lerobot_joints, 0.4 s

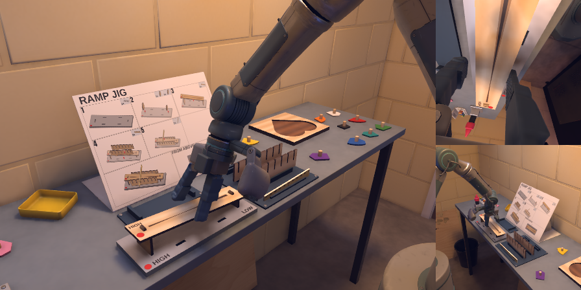R joints -3 28 114 36 40 -107, 532 123 50, 4 38 -92, -99 14 1, 72. Torso joints 153. Camera 117 582 505, 57 -71 -42, -78 -63 1
{"j1.pos": -3.4, "j2.pos": 28.1, "j3.pos": 113.8, "j4.pos": 36.0, "j5.pos": 39.5, "j6.pos": -106.8, "grip.pos": 80, "t1.pos": 153.2}

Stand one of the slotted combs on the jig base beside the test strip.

{"j1.pos": -1.8, "j2.pos": 22.6, "j3.pos": 114.0, "j4.pos": 31.3, "j5.pos": 42.9, "j6.pos": -103.1, "grip.pos": 80, "t1.pos": 153.3}
